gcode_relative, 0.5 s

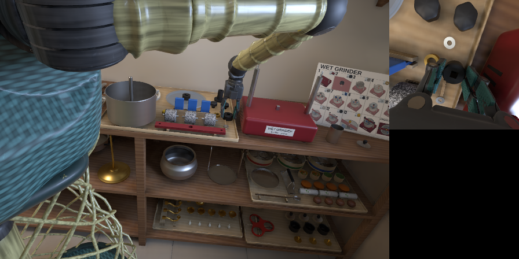R 814 -99 38, 0 1 -100, 56 -83 -1, 47. Base. Camera -118 -574 581, 69 49 -54, 63 -77 10

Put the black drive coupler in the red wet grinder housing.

G91 G1 X-6.7 Y-3.0 Z42.9 A0.0 B0.0 C0.0 S37.4
